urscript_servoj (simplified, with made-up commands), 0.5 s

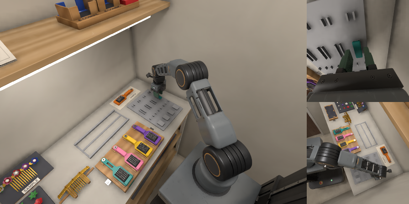R joints 24 55 71 0 53 -30, 581 -233 50, 1 0 -100, 11 -99 0, 32. Torso joints 493. Base. Camera 89 321 759, 47 -49 -73, -71 -70 1
servoj([0.4205, 0.9554, 1.2478, -0.0007, 0.9299, -0.5279])
rq_move(169)
set_torso([0.493])
set_base([0.000, 0.000, 0.0000])

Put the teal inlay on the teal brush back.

servoj([0.4185, 0.9716, 1.2448, -0.0007, 0.9159, -0.5258])
